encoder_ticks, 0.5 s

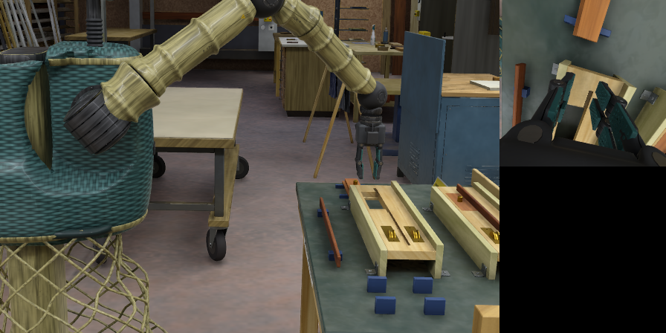R joints 131 -11 18 80 -9 -50 -57, 839 50 117, 1 0 -100, 99 -14 1, 36. Torso joints 595. Base. Camera 228 -1883 619, 12 96 -24, 99 -12 2
3533,1925,2251,2959,1947,1482,1403,36,595,0,0,2048

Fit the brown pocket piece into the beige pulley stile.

3471,1876,2346,2838,1873,1413,1524,36,596,0,0,2048
